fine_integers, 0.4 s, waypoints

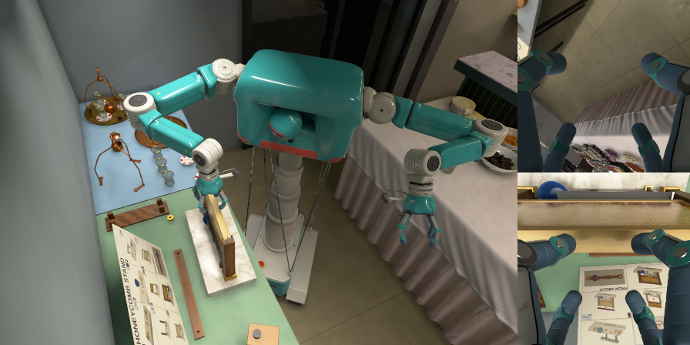R 409 -199 290, 3 -1 -100, 99 -14 3, 64, tips 0 -39 123, 39 0 123, 0 38 123, -38 0 123. L 418 431 383, 53 22 -82, -64 -54 -55, 82, tips 0 48 123, 48 0 123, 0 -47 123, -48 0 123. Base. Camera 1057 110 1160, -68 -16 -71, -27 96 4
40880,-19893,29006,23530,20385,284,6374,0,-3872,12261,3854,0,12322,0,3841,12314,-3844,0,12286,41783,43081,38251,-23543,11715,-5434,8154,0,4760,12318,4779,0,12325,0,-4734,12301,-4751,0,12296,0,0,0

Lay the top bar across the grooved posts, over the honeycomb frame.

51543,-26073,21274,23601,20578,44,6530,0,-3944,12260,4000,0,12322,0,3970,12315,-3971,0,12287,41805,43060,38239,-23542,11715,-5436,8174,0,4778,12318,4853,0,12318,0,-4804,12297,-4784,0,12297,-3,1,-5
